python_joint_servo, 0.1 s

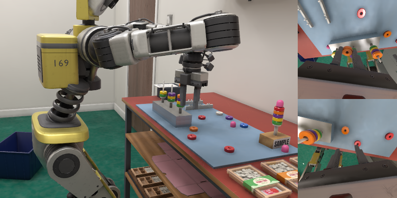R joints 108 49 -108 123 97 -80 51, 358 -169 120, 0 0 -100, 36 -93 0, 44. L joints 100 8 -97 72 108 -98 34, 452 21 156, -19 11 -98, -49 -87 0, 29. Torso joints 366. Base. Camera -208 -993 386, 43 87 -25, 90 -43 4
right.servo_j([1.879, 0.848, -1.889, 2.151, 1.700, -1.394, 0.891])
right.gripper.move(0.044)
left.servo_j([1.739, 0.145, -1.690, 1.258, 1.881, -1.718, 0.597])
left.gripper.move(0.029)
torso.move(0.366)
base.move(0.000, 0.000, 0.000)

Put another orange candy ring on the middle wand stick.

right.servo_j([1.817, 0.955, -1.947, 2.196, 1.588, -1.352, 0.845])
left.servo_j([1.782, 0.151, -1.647, 1.341, 1.926, -1.752, 0.688])
left.gripper.move(0.024)
